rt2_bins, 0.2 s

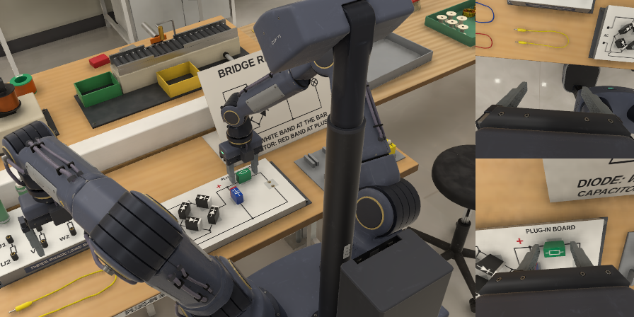R 495 -91 44, 0 0 -100, 0 -100 0, 62. L 287 393 290, 0 0 -100, 0 -100 0, 110. Base. Camera -460 377 1015, 68 -33 -65, -49 -87 -8

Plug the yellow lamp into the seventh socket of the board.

0 128 127 140 128 128 128 112 128 128 128 128 128 128 0 128 128 128
